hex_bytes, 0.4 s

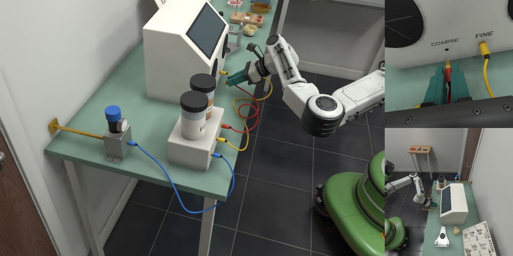R 181 722 1085, -77 61 21, 27 0 96, 13. Base. Camera 1644, 3 67 74, 100 -4 0

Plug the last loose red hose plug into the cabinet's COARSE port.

7FA7F8824800800800FFF800800800
